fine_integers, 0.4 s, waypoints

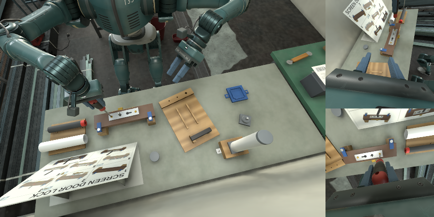R 517 -82 227, 1 0 -100, 23 -97 1, 33. L 435 221 270, 49 -60 -63, -87 -31 -38, 50. Base. Camera 765 180 740, -39 -1 -92, 5 100 -3
51740,-8194,22725,31171,3594,206,3287,43514,22124,26983,20669,-17409,12630,4978,0,0,0

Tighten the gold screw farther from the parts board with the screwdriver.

51761,-8268,22425,31199,-2705,193,23,43551,22130,26962,20673,-17404,12626,4978,2,3,-1
